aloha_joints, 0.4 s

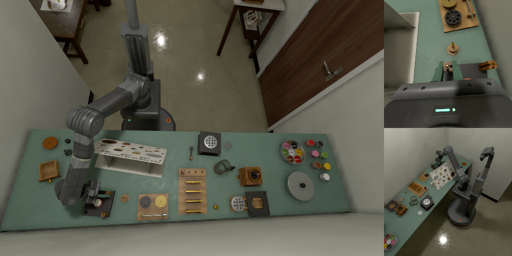R joints 22 64 55 39 76 -120, 648 -152 890, 8 62 -78, 99 -13 0, 19. Torso joints 512. Base. Camera 700 159 2003, -37 15 -92, 5 99 14
[0.390, 1.126, 0.961, 0.672, 1.320, -2.091, 0.18, 0.512, 0.000, 0.000, 0.000]

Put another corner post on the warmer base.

[0.391, 1.133, 0.959, 0.674, 1.315, -2.095, 0.00, 0.512, 0.000, 0.000, 0.000]
